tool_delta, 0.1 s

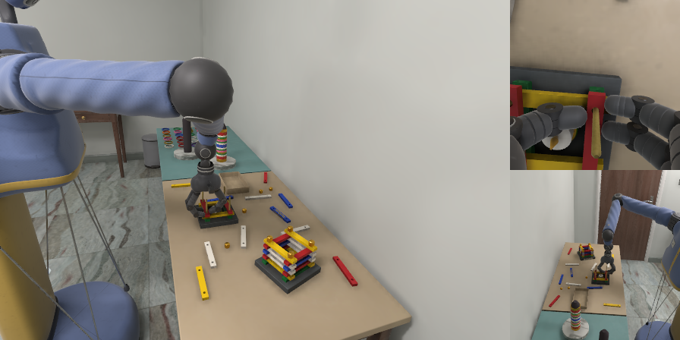R -157 602 946, 0 100 1, -94 0 -35, 16, tips 0 -20 159, 15 19 160, -15 18 160. Base. Camera 644, 2 40 92, 100 -5 0

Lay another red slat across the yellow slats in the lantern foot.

R500500500500500500505t500498500i500502500m500502500 B500500500
